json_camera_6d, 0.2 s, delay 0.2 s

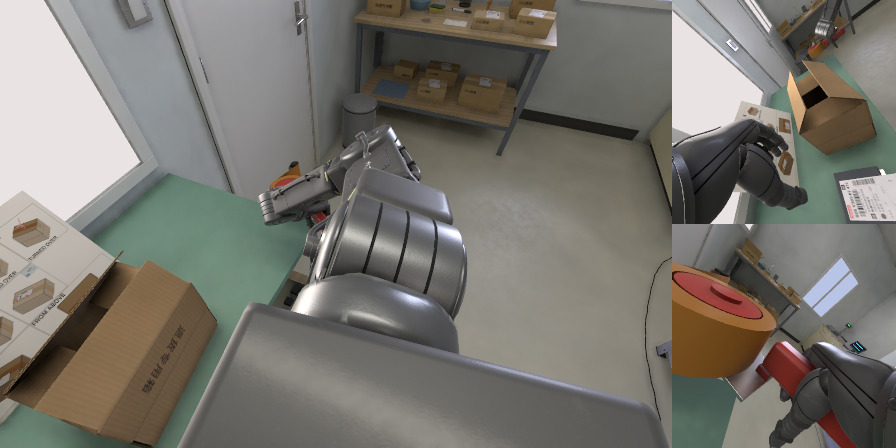R -50 -25 906, 17 49 85, 65 -71 28, 14, tips -3 -2 103, 16 26 79, 4 23 71, -7 19 67, -16 23 66. L -536 295 326, 0 65 76, 3 76 -65, 50, tips 13 -8 105, 18 -71 105, 4 -71 105, -10 -71 103, -23 -73 92. Base. Head -75 49. Camera 1577, -1 -65 -76
{"right": {"position": [-0.050, -0.025, 0.906], "rotation": [-0.742, -0.504, 0.442, 0.647, -0.710, 0.279], "gripper": 0.014, "thumb": [-0.003, -0.002, 0.103], "index": [0.016, 0.026, 0.079], "middle": [0.004, 0.023, 0.071], "ring": [-0.007, 0.019, 0.067], "little": [-0.016, 0.023, 0.066]}, "left": {"position": [-0.536, 0.295, 0.326], "rotation": [1.000, -0.019, 0.017, 0.026, 0.762, -0.648], "gripper": 0.050, "thumb": [0.013, -0.008, 0.105], "index": [0.018, -0.071, 0.105], "middle": [0.004, -0.071, 0.105], "ring": [-0.010, -0.071, 0.103], "little": [-0.023, -0.073, 0.092]}, "base": [0.000, 0.000, 0.000], "head": [-1.307, 0.863]}

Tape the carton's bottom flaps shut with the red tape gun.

{"right": {"position": [-0.061, -0.024, 0.903], "rotation": [-0.744, -0.509, 0.433, 0.646, -0.713, 0.271], "gripper": 0.009, "thumb": [-0.007, 0.002, 0.103], "index": [0.016, 0.025, 0.077], "middle": [0.004, 0.023, 0.067], "ring": [-0.008, 0.017, 0.057], "little": [-0.013, 0.023, 0.062]}, "left": {"position": [-0.549, 0.301, 0.329], "rotation": [1.000, -0.027, 0.009, 0.026, 0.764, -0.645], "gripper": 0.051, "thumb": [0.013, -0.008, 0.105], "index": [0.018, -0.070, 0.106], "middle": [0.004, -0.071, 0.105], "ring": [-0.010, -0.071, 0.102], "little": [-0.023, -0.073, 0.092]}, "base": [0.002, 0.001, 0.003], "head": [-1.303, 0.863]}
